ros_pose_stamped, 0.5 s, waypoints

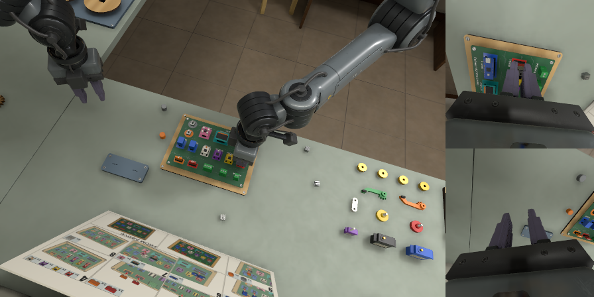R 274 -320 132, 0 0 -100, -50 86 0, 31. L 276 74 45, 0 1 -100, 100 0 0, 11. Base. Camera 595 62 703, -45 -6 -89, -29 95 8
right_pose: {position: {x: 0.2741, y: -0.3199, z: 0.1320}, orientation: {x: -0.260, y: 0.966, z: -0.001, w: 0.000}}
right_gripper: {position: 0.0308}
left_pose: {position: {x: 0.2758, y: 0.0740, z: 0.0450}, orientation: {x: -0.706, y: -0.708, z: -0.005, w: 0.002}}
left_gripper: {position: 0.0108}
base: {forward: 0.0000, left: 0.0000, turn_left: 0.000}

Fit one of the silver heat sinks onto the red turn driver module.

left_pose: {position: {x: 0.2753, y: 0.0745, z: 0.0353}, orientation: {x: -0.707, y: -0.708, z: -0.005, w: 0.002}}
left_gripper: {position: 0.0000}
base: {forward: -0.0001, left: 0.0002, turn_left: 0.000}
